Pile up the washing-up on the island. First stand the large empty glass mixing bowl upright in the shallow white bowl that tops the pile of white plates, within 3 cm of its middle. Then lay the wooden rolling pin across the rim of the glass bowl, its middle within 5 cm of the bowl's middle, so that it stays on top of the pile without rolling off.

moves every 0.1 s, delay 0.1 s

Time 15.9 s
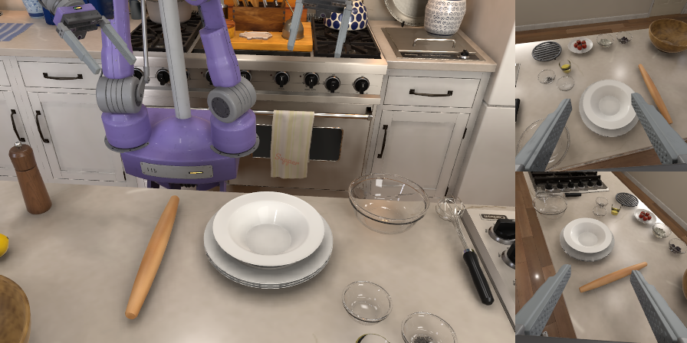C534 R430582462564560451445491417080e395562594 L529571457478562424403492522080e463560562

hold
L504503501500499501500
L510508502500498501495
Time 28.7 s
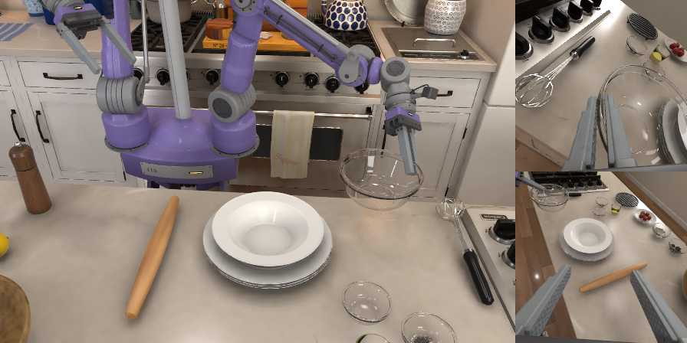C534 R431582462564560451445491417080e395562594 L586635447505559419420454461009e497562541

L454487478499509500500
L452493476500509501500
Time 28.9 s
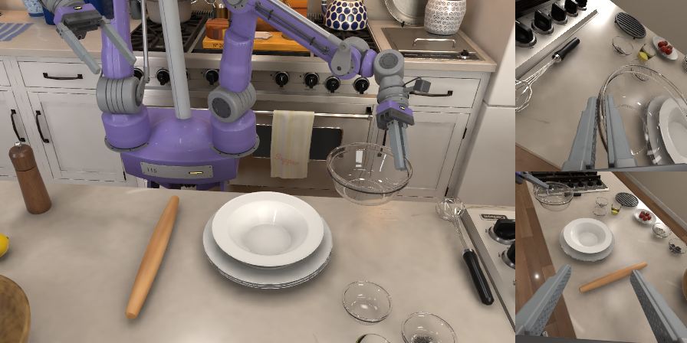C534 R431582462564560451445491417080e395562594 L575629441500559419418454467009e490560544

L451497476500509502500
L451499477499509501500
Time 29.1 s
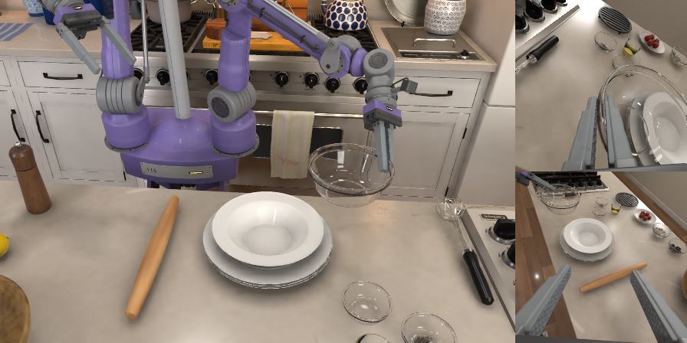C534 R431582462564560451445491417080e395562594 L567628437496559419416454471009e489560544

L451501478499509501500
L451503477500509501500
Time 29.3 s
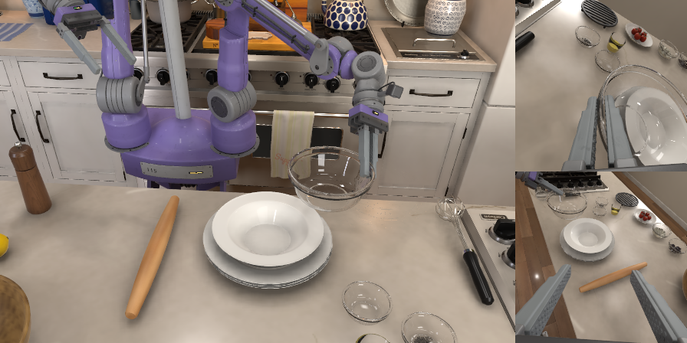C534 R431582462564560451445491417080e395562594 L556628432491559420414454476009e486560545

L452505477500508501500
L457507479499506502500
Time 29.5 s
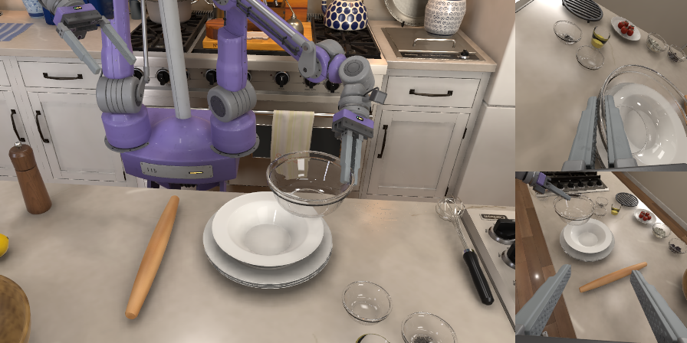C534 R431582462564560451445491417080e395562594 L543629426484559421413454483009e485560546

L463508483499504502500
L474510488500503501500
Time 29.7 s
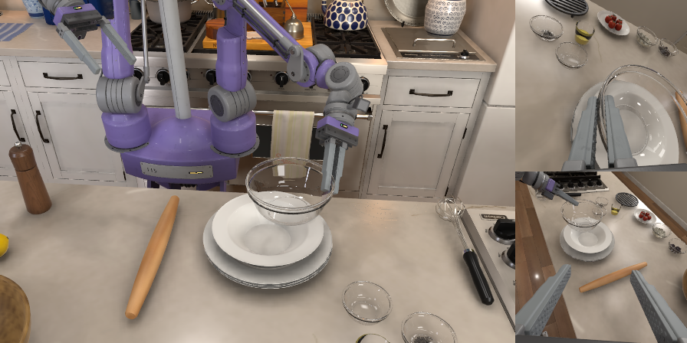C534 R431582462564560451445491417080e395562594 L533631421481558421412454487009e484560546

L484511493
L493506497
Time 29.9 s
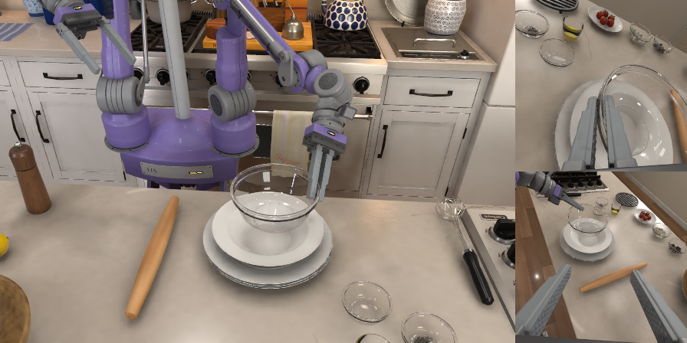C534 R430582462564560451445491417080e395562594 L528634419480559422412454488009e485560545

hold
hold
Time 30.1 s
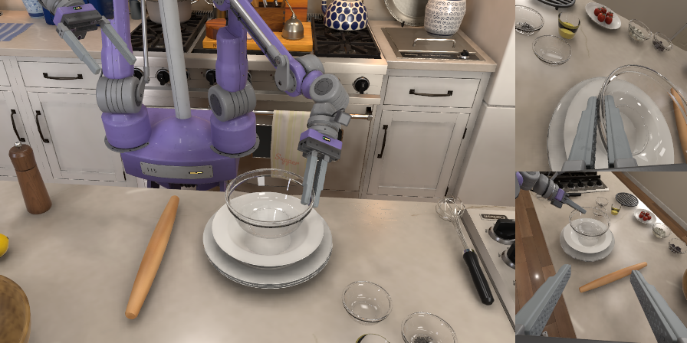C534 R431582462564560451445491417080e395562594 L527635418480559422412454488009e485560545

hold
L499506500499500502500
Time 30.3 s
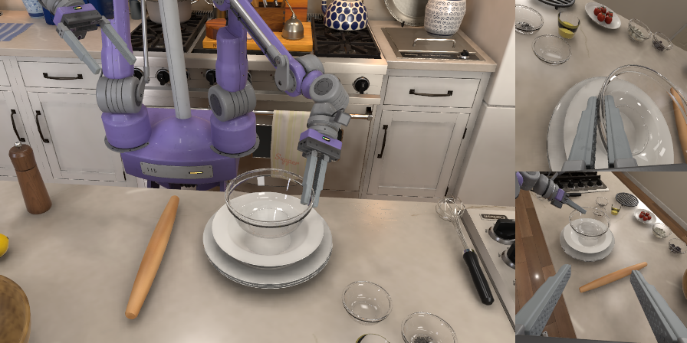C534 R430582462564560451445491417080e395562594 L527635418479559422412454489009e485560545

L499512500
L499515500
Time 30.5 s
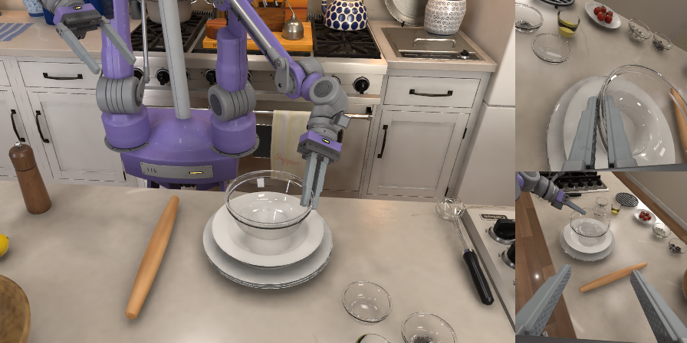C534 R431582462564560451445491417080e395562594 L527638418479558421412453489009e485560544

L499517501500500502500
L499516501
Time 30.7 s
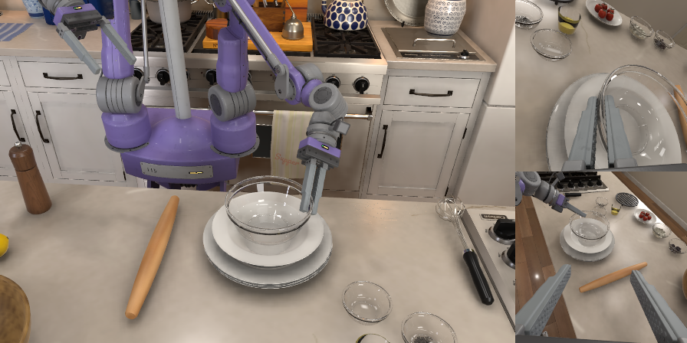C534 R431582462564560451445491417080e395562594 L527642418479558421413453489009e487561542

L500513501
L500509501
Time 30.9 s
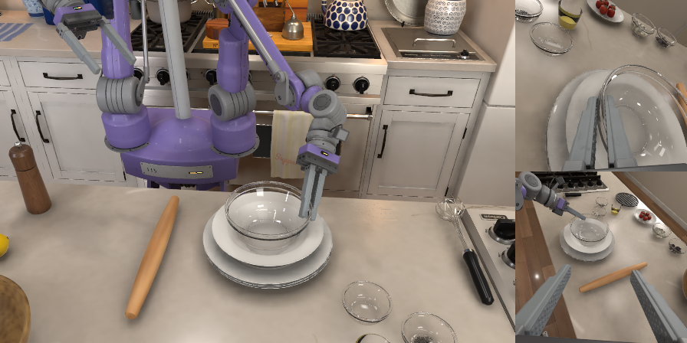C534 R431582462564560451445491417080e395562594 L527644418478558421413452489009e487561541

L500505501
L499502500
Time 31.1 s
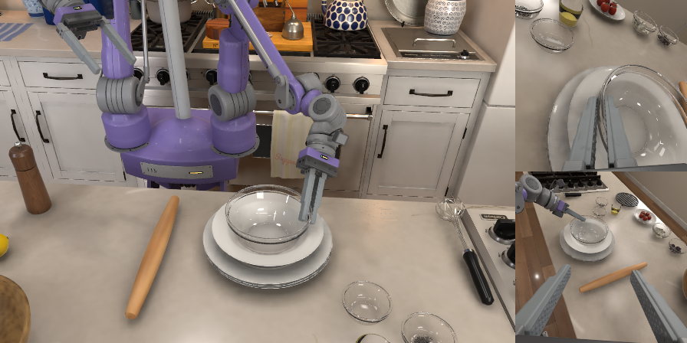C534 R431582462564560451445491417080e395562594 L527646418478558421413452489009e488561540

hold
hold
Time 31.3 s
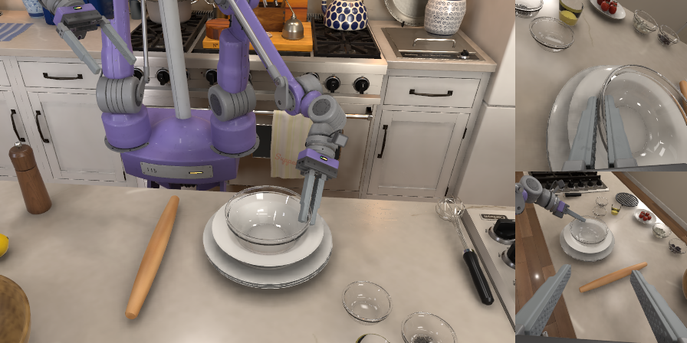C534 R431582462564560451445491417080e395562594 L527646418478558421413452489009e488561540

hold
L500500500499500500510
hold
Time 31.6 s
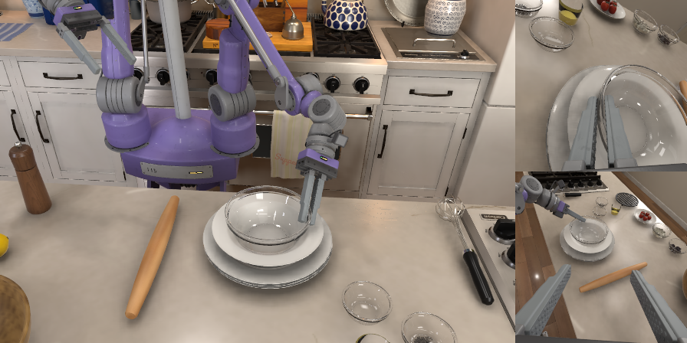C534 R431582462564560451445491417080e395562594 L527647418478557421413453489009e488561540

hold
hold
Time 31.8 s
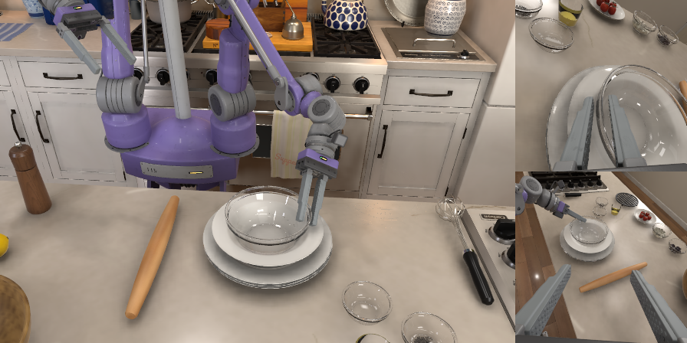C534 R430582462564560451445491417080e395562594 L527646418478557421413452489019e488561540

L502496502
L506489506
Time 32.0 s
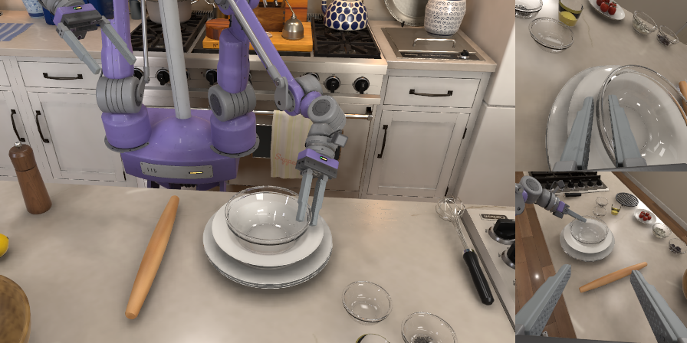C534 R431582462564560451445491417080e395562594 L527646418478557421413452489019e488561540

L511482511500500500506
L517476515
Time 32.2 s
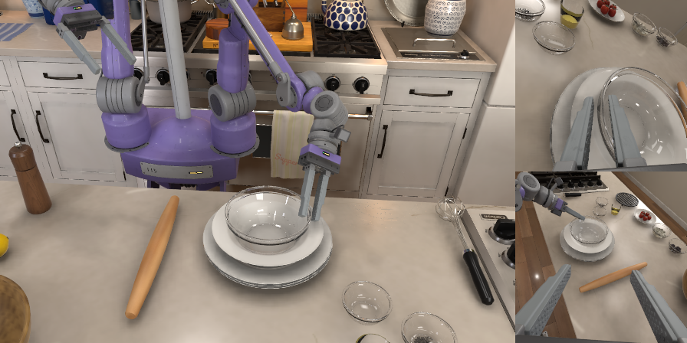C534 R431582462564560451445491417080e395562594 L529643420478557421413452489019e488561541

L524474518500500500513
L530475521
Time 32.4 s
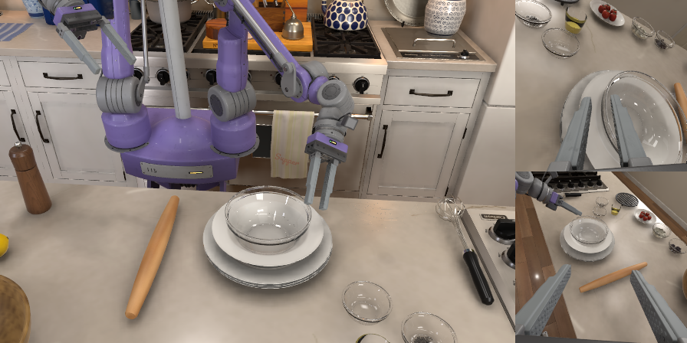C534 R430582462564560451445491417080e395562594 L534636425478557421413452489032e485560545

L534478522500500500507
L536481521
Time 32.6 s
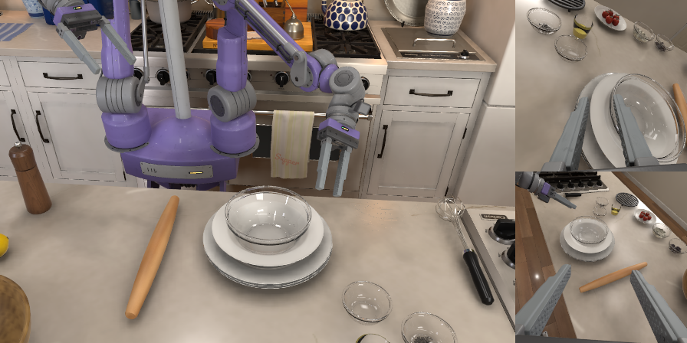C534 R430582462564560451445491417080e395562594 L540632429478557421413452489038e485560545

L536484520500500500506
L534486519
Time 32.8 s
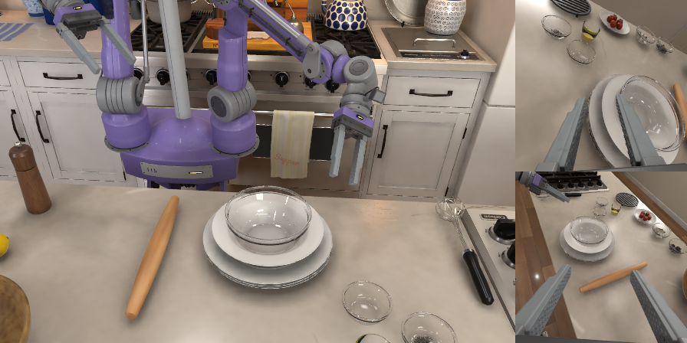C534 R430582462564560451445491417080e395562594 L548628433478557421413452489044e486560546

L528490515500500500503
L522493511
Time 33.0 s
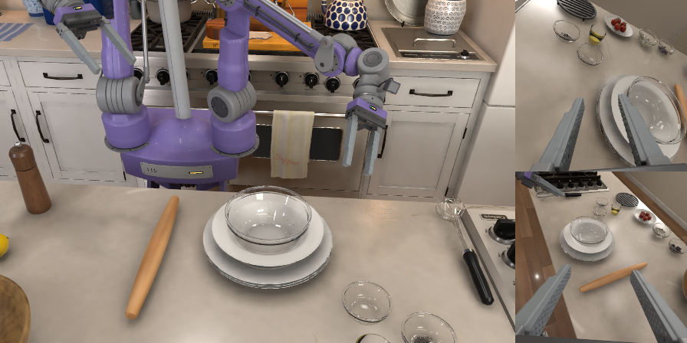C534 R431582462564560451445491417080e395562594 L555625437478557421413452489048e488560545

L514496507
L506498503
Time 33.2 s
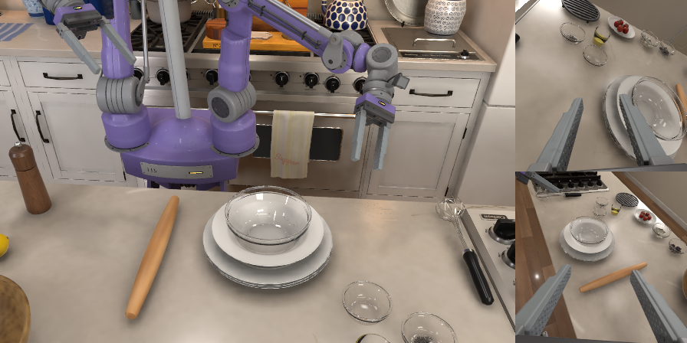C534 R431582462564560451445491417080e395562594 L559624439478557421413452489048e489560544

hold
hold
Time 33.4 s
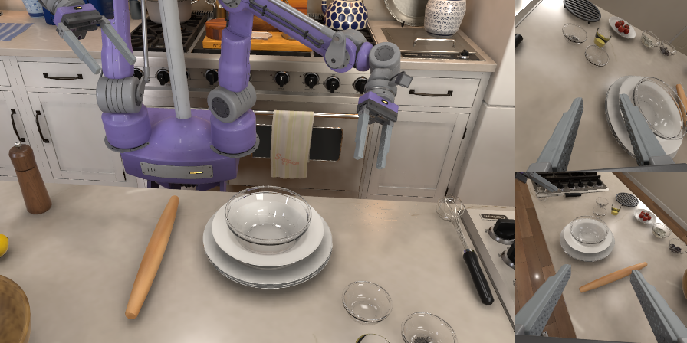C534 R431582462564560451445491417080e395562594 L560624440478557421413452489048e490560544

hold
R501503497497502498500
R503506494493505496500
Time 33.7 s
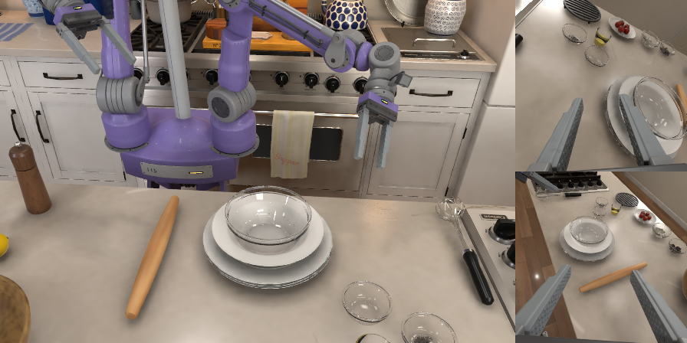C534 R431582462564560451445491417080e395562594 L560624440478557421413452489048e490560544

R505509491488507494500
R506512488485509492497
